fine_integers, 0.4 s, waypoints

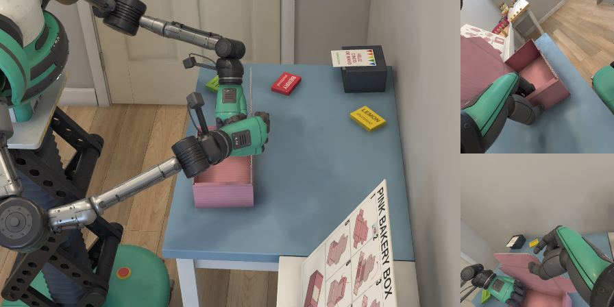R 523 -100 1112, -2 91 -41, 99 6 9, 11, tips 15 27 124, 16 62 125, 6 44 74, -10 40 66, -22 39 60. L 442 83 888, -1 -7 -100, -5 100 -7, 3, tips 16 -36 122, 21 -54 126, 4 -54 125, -13 -55 121, -28 -56 108. Base. Camera 623 -1271 2080, -9 73 -67, 100 8 -5
52342,-10035,111194,-14302,-16161,-10236,1052,1528,2740,12426,1596,6193,12476,618,4391,7381,-981,4023,6567,-2160,3931,5950,44181,8321,88757,806,-31227,1026,291,1612,-3629,12223,2090,-5396,12594,375,-5444,12480,-1259,-5542,12051,-2774,-5590,10826,0,0,0

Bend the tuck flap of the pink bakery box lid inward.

52489,-7946,110007,-14333,-16177,-10220,1088,1528,2831,12420,1502,6544,12566,615,4294,7429,-982,4021,6580,-2149,3931,5996,44191,8463,87334,863,-31148,960,0,1966,-6600,10785,1930,-3283,11621,443,-4559,12096,-1220,-5344,11961,-2698,-5520,10843,1,-14,-1
